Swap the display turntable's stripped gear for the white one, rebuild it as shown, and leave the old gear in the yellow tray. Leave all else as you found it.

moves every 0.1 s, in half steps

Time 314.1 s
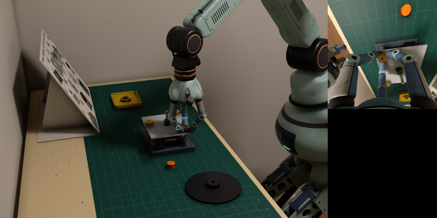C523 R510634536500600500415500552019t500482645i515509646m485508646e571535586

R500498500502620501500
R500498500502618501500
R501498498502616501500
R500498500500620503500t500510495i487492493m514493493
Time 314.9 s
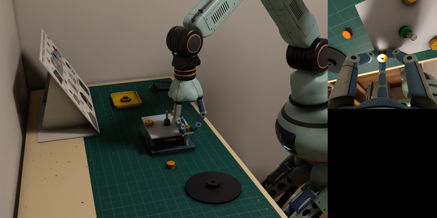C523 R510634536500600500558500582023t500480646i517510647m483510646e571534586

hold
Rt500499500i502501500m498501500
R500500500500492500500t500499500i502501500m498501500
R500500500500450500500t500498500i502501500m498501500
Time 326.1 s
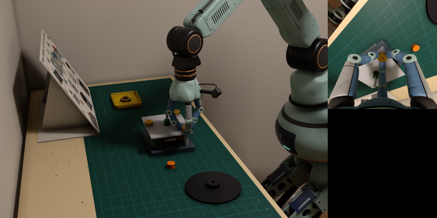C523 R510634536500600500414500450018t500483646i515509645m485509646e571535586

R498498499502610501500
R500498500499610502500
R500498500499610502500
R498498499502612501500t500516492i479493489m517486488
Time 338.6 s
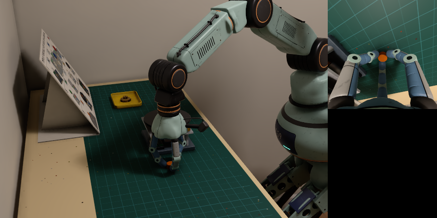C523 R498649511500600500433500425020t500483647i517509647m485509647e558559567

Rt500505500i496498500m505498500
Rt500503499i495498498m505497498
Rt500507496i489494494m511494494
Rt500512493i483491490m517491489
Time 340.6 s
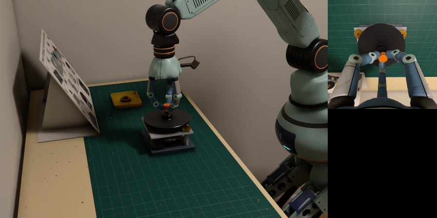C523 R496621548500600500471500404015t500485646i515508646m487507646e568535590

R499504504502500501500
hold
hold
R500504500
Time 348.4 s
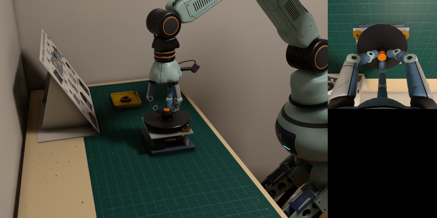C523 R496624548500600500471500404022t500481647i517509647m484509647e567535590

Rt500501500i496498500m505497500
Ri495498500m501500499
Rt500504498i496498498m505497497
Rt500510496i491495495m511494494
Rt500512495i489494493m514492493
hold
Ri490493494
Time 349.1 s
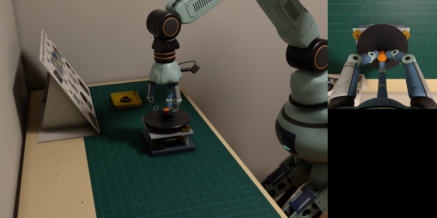C523 R496625548500600500471500404017t500483647i514508646m486508647e567535590

hold
R500498500
R500496500
hold
R500496500i489493494m513492493
Rt500512495i487492493m515491492
Rt500513494i486491492m516490491
Rt500511495i488493494m513492493
R500498500t500504499i496497498m504497498
R500500500t500499500i501501500m499501500
Rt500497500i503502500m497502500
R500502500t500495500i504502500m496502500
hold
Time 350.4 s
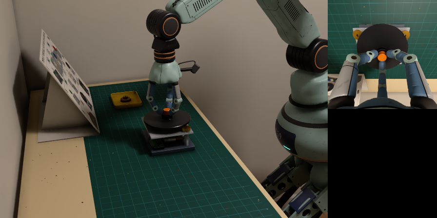C523 R496625548500600500471500404025t500479647i518510647m483509647e567535590

Rt500498500m497502500
R500498500
R500484500
R502464501t500496500i504503500m496503500
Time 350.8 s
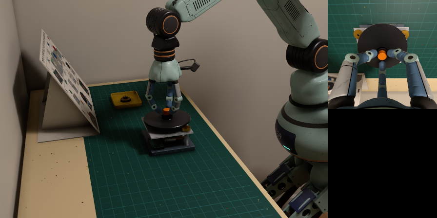C523 R496623548500600500471500404028t500478647i519510647m481511647e568535590

R509444502t500484500i514509500m486508500
R517430504t500473500i524514500m476514500
R528424507t500465499i531518500m469518499
R536426509t500463499i534519499m466519499
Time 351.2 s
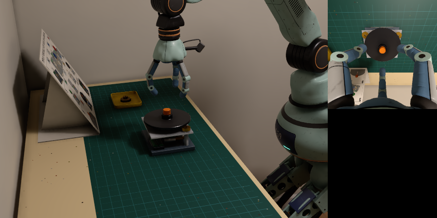C523 R501607549499600500471500404091t500445647i546526648m455526648e573531593

R542430509t500469500i531518499m469518499
R544440510
R536458509t500490499
R528474507
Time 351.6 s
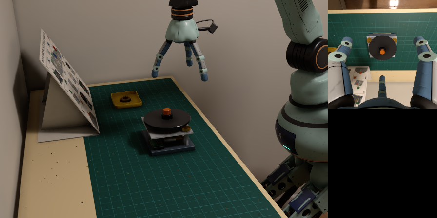C523 R510595551499600500471500404142t500419647i571541646m429541647e582525598

R515488504
hold
R500500500
hold
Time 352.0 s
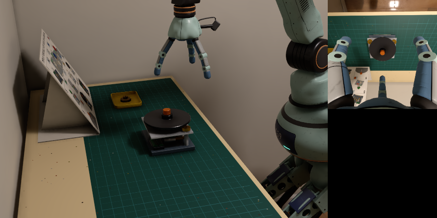C523 R511595551500600500471500404142t500418646i571541646m429541647e583524599

hold
hold
hold
hold
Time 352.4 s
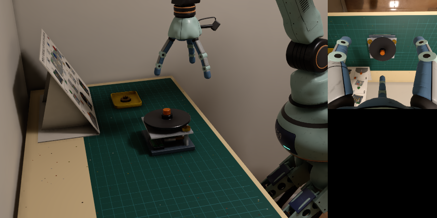C523 R511595551500600500471500404142t500418646i571541646m429541647e583524599

hold
hold
hold
hold
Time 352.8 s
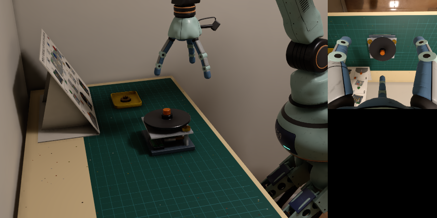C523 R511595551500600500471500404142t500418646i571541646m429541647e583524599

done
